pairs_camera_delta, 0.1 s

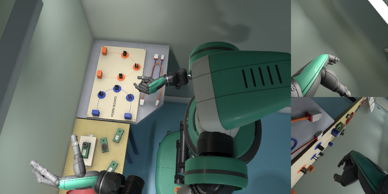R -38 -77 1463, -87 -38 33, -47 84 -27, 13, tips 15 27 124, 15 66 125, 6 44 74, -10 40 66, -21 39 60. L -232 140 757, -58 -74 34, 81 -54 20, 96, tips 15 12 123, 21 -106 124, 4 -106 125, -13 -107 122, -28 -104 102. Base. Camera 1440, -4 -40 -91

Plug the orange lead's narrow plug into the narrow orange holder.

R: position x=+6 y=+14 z=+26 rotation rx=-32.6 ry=+9.1 rz=+7.7 grip=-1 thumb thumb_x=-1 thumb_y=+0 thumb_z=+0 index index_x=+0 index_y=+1 index_z=+0 middle middle_x=+0 middle_y=-1 middle_z=+0 ring ring_x=-1 ring_y=+0 ring_z=+0 little little_x=+0 little_y=+0 little_z=+0 | L: position x=+0 y=+0 z=+0 | base forward=+0 left=+0 turn_left=+0.0
